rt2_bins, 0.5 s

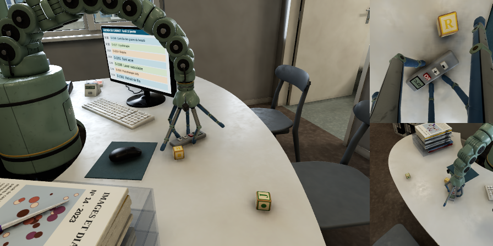R 569 -199 743, 0 0 -100, -33 94 -1, 60, tips 0 -36 191, 137 -45 166, 21 29 192, -21 29 192, -138 -45 166. Camera 360 -1006 1205, 22 88 -43, 96 -26 -4

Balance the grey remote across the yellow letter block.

0 128 128 128 128 128 128 211 128 136 127 127 128 129 124 122 127 132 122 127 129 128 129
